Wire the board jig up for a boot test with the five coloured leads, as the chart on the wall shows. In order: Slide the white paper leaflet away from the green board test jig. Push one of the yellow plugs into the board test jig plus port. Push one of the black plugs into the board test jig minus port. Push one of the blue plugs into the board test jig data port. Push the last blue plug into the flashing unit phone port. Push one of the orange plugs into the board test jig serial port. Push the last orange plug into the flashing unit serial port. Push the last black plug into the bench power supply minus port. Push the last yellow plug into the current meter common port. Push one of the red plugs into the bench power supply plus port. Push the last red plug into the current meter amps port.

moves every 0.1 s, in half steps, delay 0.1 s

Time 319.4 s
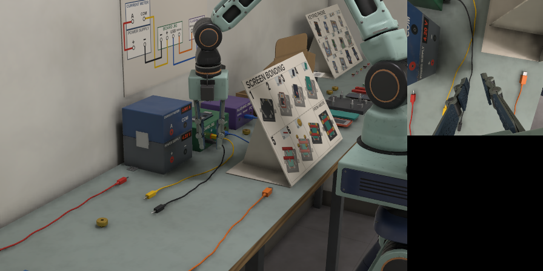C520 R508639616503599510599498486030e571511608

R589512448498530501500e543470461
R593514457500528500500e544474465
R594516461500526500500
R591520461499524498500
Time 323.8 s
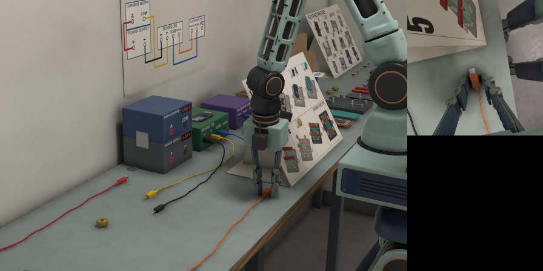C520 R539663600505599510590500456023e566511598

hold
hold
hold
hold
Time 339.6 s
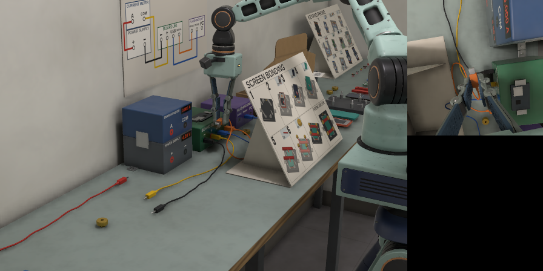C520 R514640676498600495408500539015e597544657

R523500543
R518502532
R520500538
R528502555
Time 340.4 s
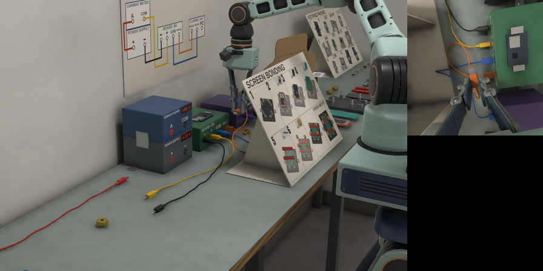C520 R528641702498600495408500539015e603552661

R517506535
R514506527502508499500
R516508533500522500500
R516508536500534500500
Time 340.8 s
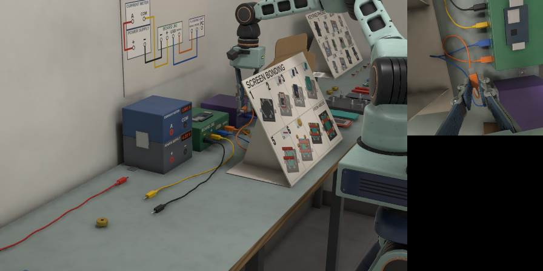C520 R532642711498600496410500543015e603555662

R512506529500546500500
R508504517501554502500
R506502511503554500500e506492498
R505500509500554500500
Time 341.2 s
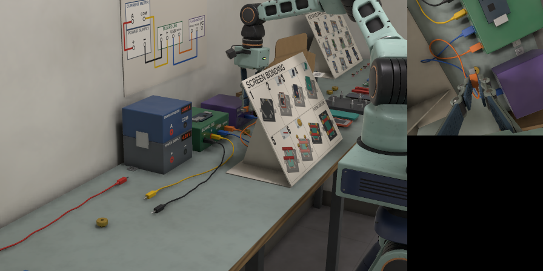C520 R535643716496600497431499572015e603554662

R504502505500556500500
R502502503500554500500
R502500503500554500500
R502500506500554500500
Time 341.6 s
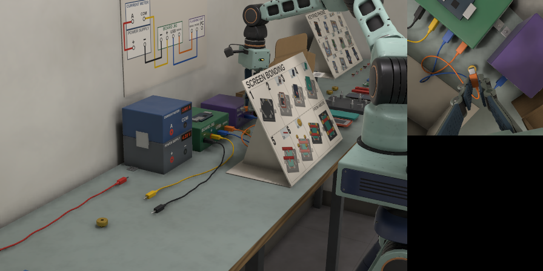C520 R536644717495600499466500594015e602551661

R502500506500554500500e500494497
R502502506498556501500
R504502505498556501500
R504502505500554500500
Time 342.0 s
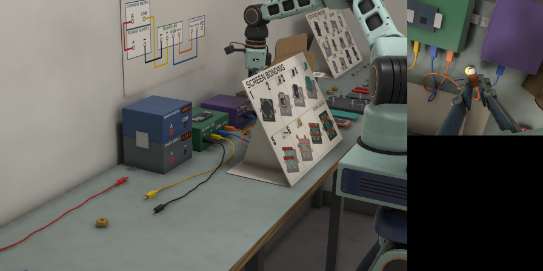C520 R536644719494600500508500600015e602550660

R504504505502554499500
R505522509500546500500
R505548516500532500500
R506558518501518502500
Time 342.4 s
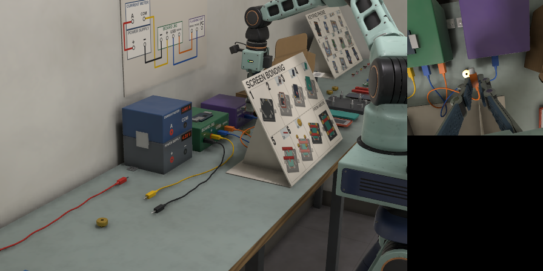C520 R537647720495600503544500590015e599550660

R506546513501508502500
R503526508
R500510503
hold
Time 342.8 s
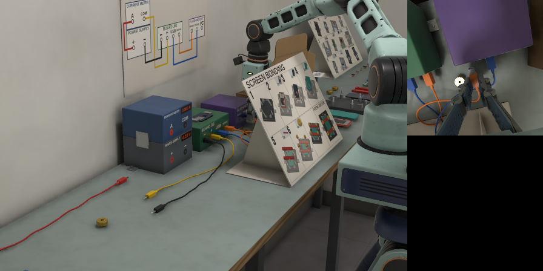C520 R538656723494600503549500587015e599554662

hold
hold
hold
R494502505
R486502508499500498500
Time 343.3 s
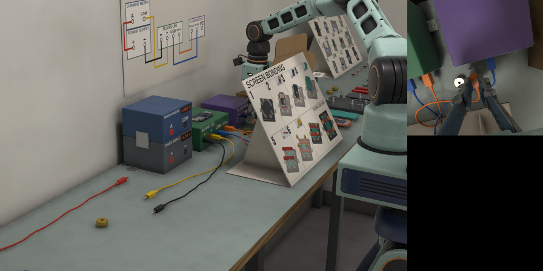C520 R538656723495600503549500587015e598554662

R483502508
R485500507
R486500508
R483500511e488518504
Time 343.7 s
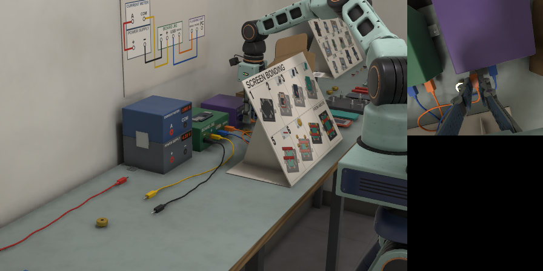C520 R535656725495600502549500587015e594557663

R476500514
R474498513
R477498513
R485498510505500503500
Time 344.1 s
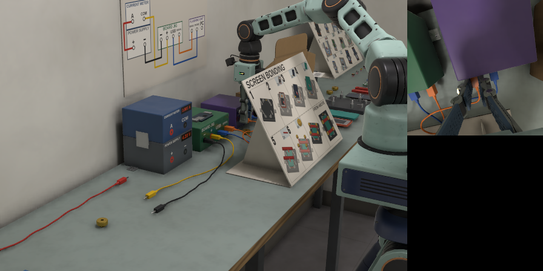C520 R532657726497600501549500587015e591561663

R497498502
R506498498
hold
R505496496
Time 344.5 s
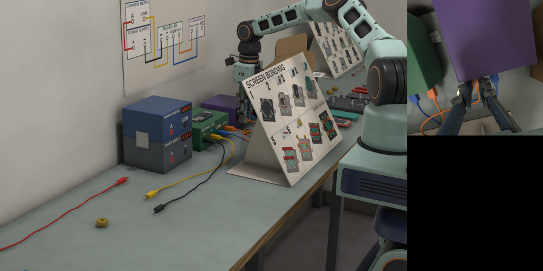C520 R532657726495600504549499587015e593558663

hold
hold
R503498500
R501500502499500498514
hold
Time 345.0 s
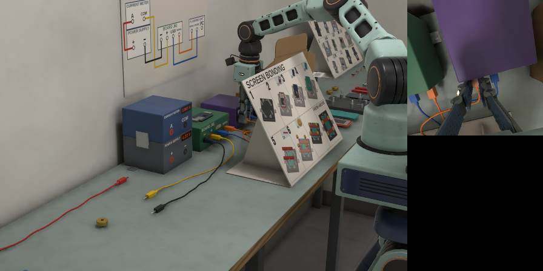C520 R532657726495600503549499587015e593559663

hold
hold
R500498500
R503486498
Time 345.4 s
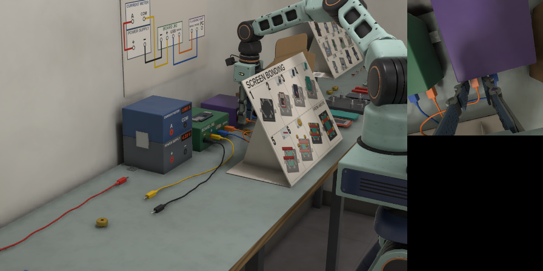C520 R533657726496600503549499587029e592559663

R506472495500498500500
R510452490501486502500
R510442484500474503500
R508456484500460503500
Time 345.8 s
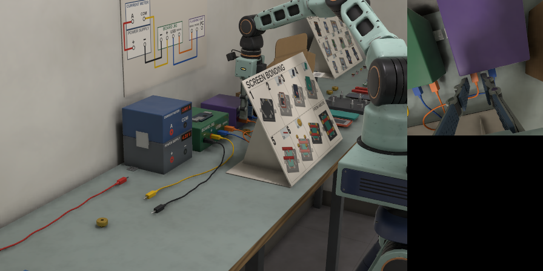C520 R534649725495600504543499590029e597552661

R500482484500448503500e524498501
R495496484500446503500e521508507
R494496482500446503500e517506505
R492492473500444503500e514502502
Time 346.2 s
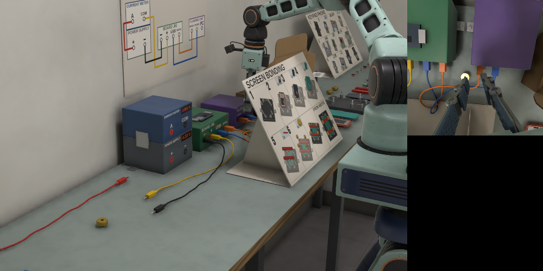C520 R534645721492600501506499600029e601552661

R488490466500448503500
R485486456498454501500
R483484450498462501500
R486490460498476501500
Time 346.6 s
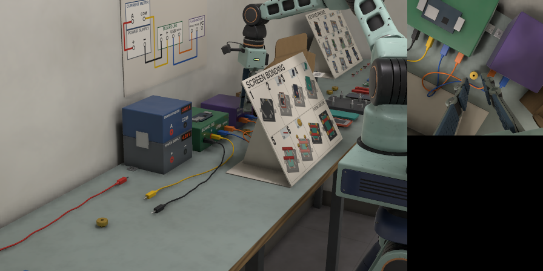C520 R531642713491600498469499595029e604549660

R491492472498488501500
R486492463498490501500
R478490443498486501500
R467490426500480500500e500480490
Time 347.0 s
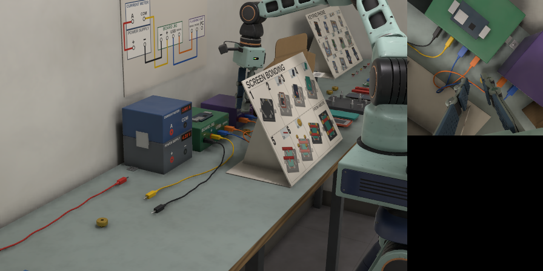C520 R528640704490599496457499590029e604545658

R459492413498478501500e493482491
R457494407498478501500e486480488
R453496405498476501500e481484489
R452498403498476501500e473488491
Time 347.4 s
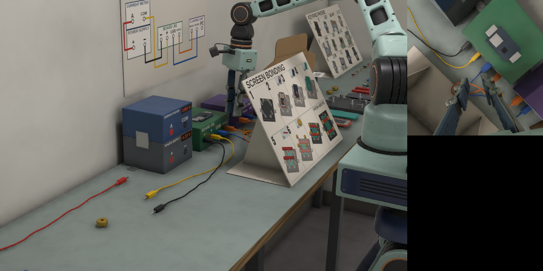C520 R519638685490599494443499582029e602541656

R451500406497478500500e470490491
R453500408497478500500e465492492
R451500406498478501500e463494491
R453502405498480501500e461496490
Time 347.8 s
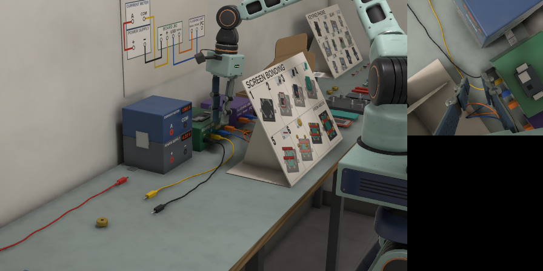C520 R508638664491599492430500571029e594539653

R454502403498482501500e457496488
R456502405498486501500e456496486
R459504403498488501500
R460508401498490501500
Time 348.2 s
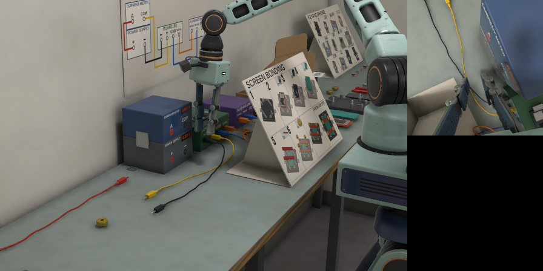C520 R498639643492599490421500562029e584538650

R462508403498492501500
R463508402498494501500e448502480
R466508402
R465510400
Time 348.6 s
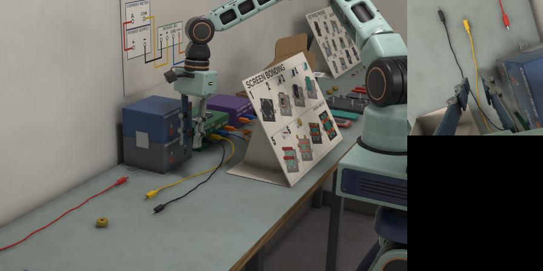C520 R489641621492599489418500557029e572537645

R466510402
R468510401e443506466
R468510401
R468514401
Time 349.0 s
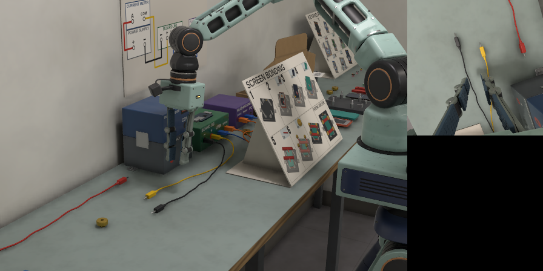C520 R482643599492599489418500557029e559537636

R469520410
R477538429
R484554454
R492550481
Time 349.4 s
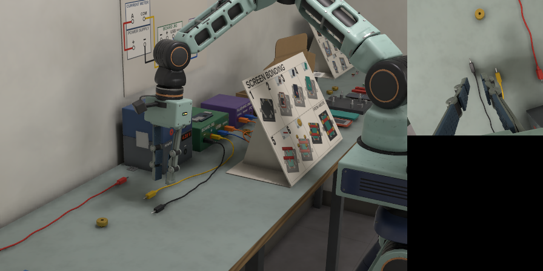C520 R476650581492599489418500557029e548541628

R498536494e487524506
R501518502e496516508
Re500504503
hold
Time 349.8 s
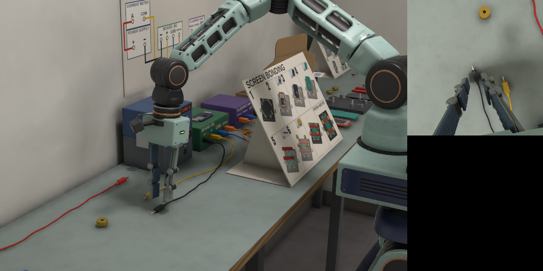C520 R475656579492599489418500557029e546545628

hold
hold
R499502498500498500500
R498506497
R496508498500498500500
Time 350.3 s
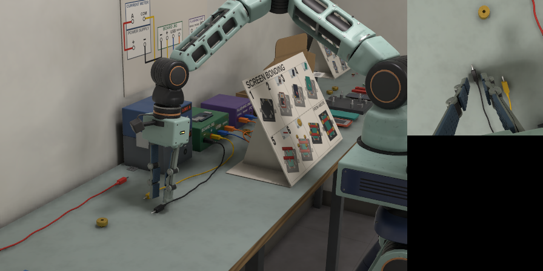C520 R475657579492599489417500556029e545545628

R496510498500498500500
R499510498500498500500
R499510498500498500500
R499510498
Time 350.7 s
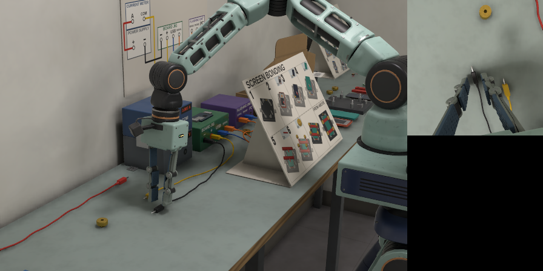C520 R475659579492599489417500555029e544546628

R497510500
R497510500
R500512500
R500512500
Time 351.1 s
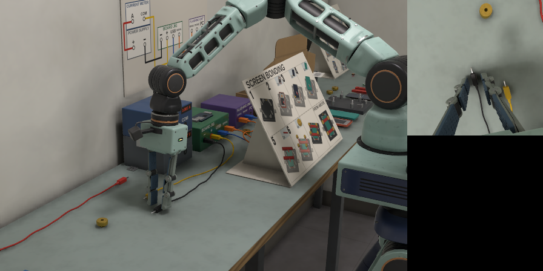C520 R474661579492599489416500555029e543548628

R500512500
R500510500
R502510499
R500500500
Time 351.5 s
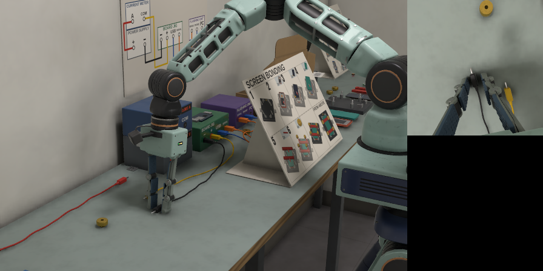C520 R474663579492599489417500555029e542548628

hold
hold
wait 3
R502500499500500500471
hold
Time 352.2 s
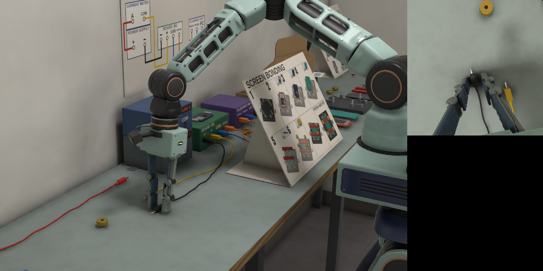C520 R474663579492599489417500555029e543548628

hold
hold
hold
hold
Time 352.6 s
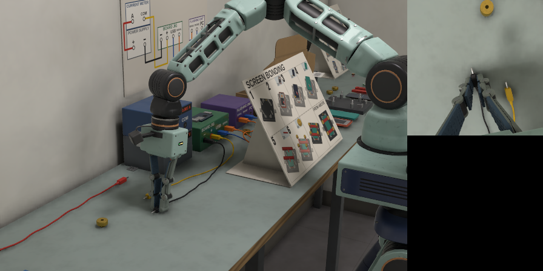C520 R474663579492599489417500555011e543548628

R500494500
R500480500
R503460508500506500500
R509440521500520500500
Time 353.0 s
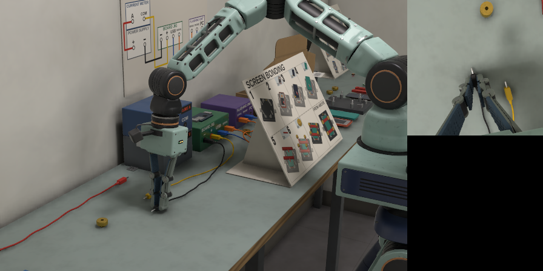C520 R474660579492599489417500556011e545545628

R516438533500534500500
R523456543499546498500
R525476551499554498500e544460504
R525482554500556500500e541460501
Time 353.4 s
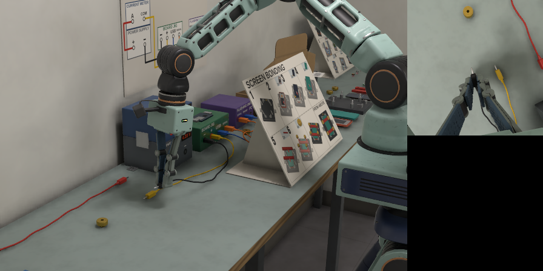C520 R478649587489599491436500577011e555534628

R528480555500556500500e541458493
R526480556502556499500e539460487
R525484561502554499500
R526486569500556500500
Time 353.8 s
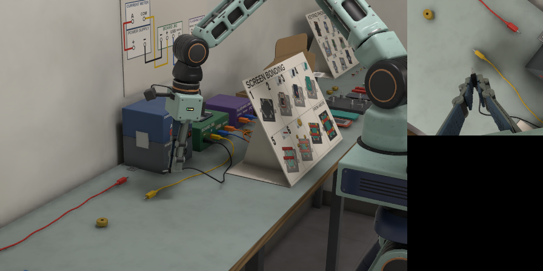C520 R484644599486599497474500597011e563525626

R529490579500556500500
R529494589502554499500
R527500596502550499500
R525504603500544500500e526498520
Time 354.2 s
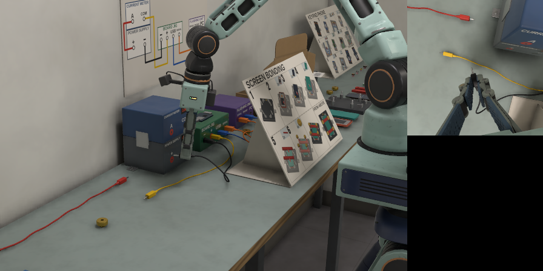C520 R490642617486599503516500599011e571520625

R523510604500536500500e524508530
R523516604500532500500
R518528590503528500500
R512544570503520500500
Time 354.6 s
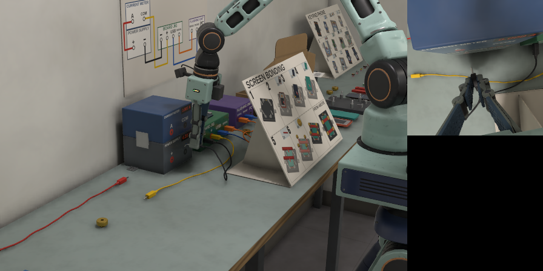C520 R496645640487599506543500590011e574523632

R507552545502510499500
R503544526
R501530512
R500512503501500502500
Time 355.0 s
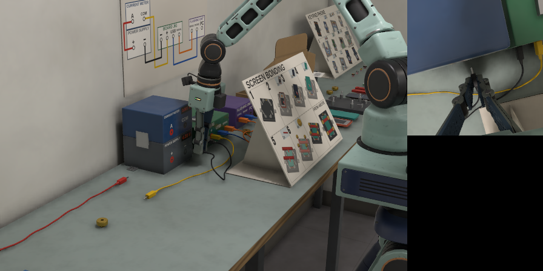C520 R497655649488599507549499587011e571528636

hold
hold
hold
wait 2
R502500499
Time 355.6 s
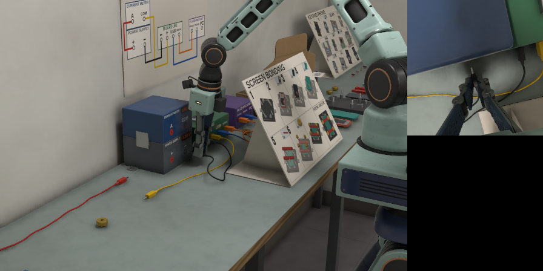C520 R497656649488599508549499587011e571528635

hold
hold
hold
R493500501
R485500504
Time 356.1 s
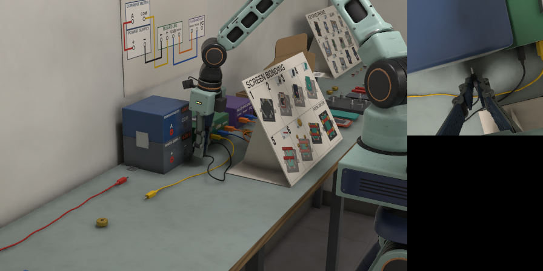C520 R497656649488599508549499587011e571528635

R487500506
R489500506498502501500
R490498503
R489498506500500500500
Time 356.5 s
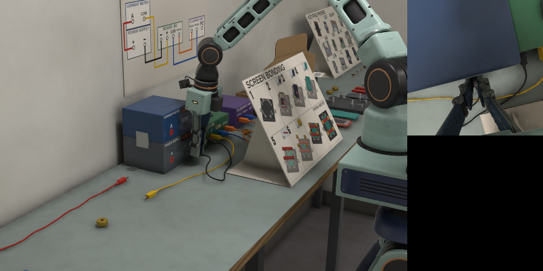C520 R495656650488599507550500587011e570530636

R485500510
R480500510
R473498514
R471498515e491516512
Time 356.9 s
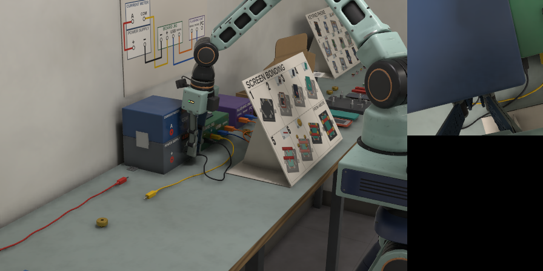C520 R492656652489599506550500587011e567533637

R476498514
R483498511
R495498504
R503498498
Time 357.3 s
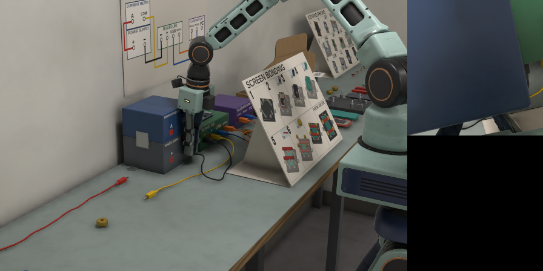C520 R491656652489599506550500587011e567533639

R505498496
hold
hold
R503498500
R501500502500500500514
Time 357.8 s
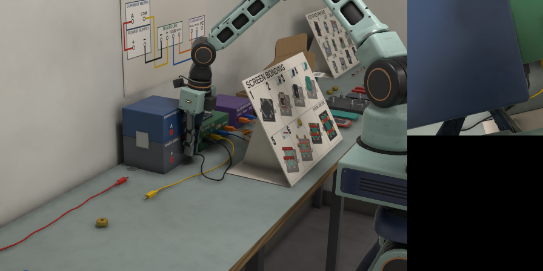C520 R491656652488599507550500587011e568532638

hold
hold
hold
R500498500
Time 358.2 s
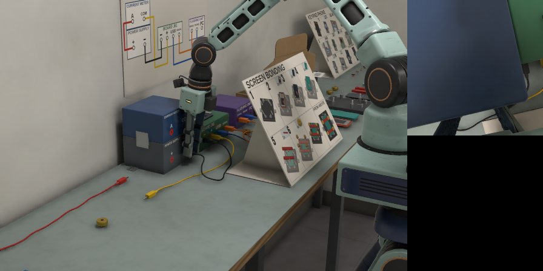C520 R491656652488599507550500587025e568532638

R503486498
R508470491
R506452469
R497446444
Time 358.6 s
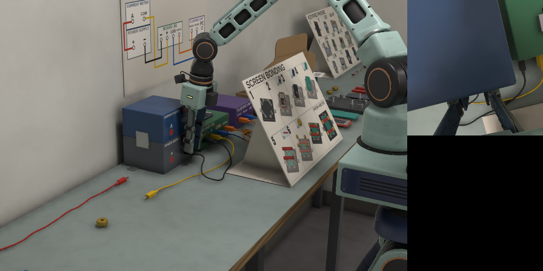C520 R492650650487599507550500587025e570528635

R477462419
R461486409e467494465
R456500412e461504473
R463500424
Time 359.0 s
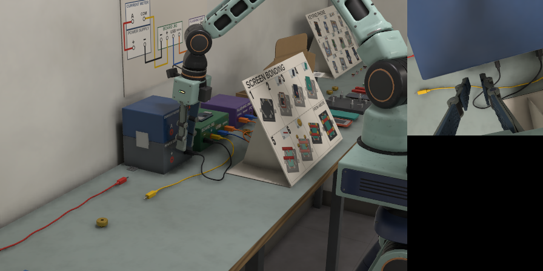C520 R485645631488599507550500587025e565525627

R475500449
R484500467500498500500
R483500462500492500500
R475500449497482500500
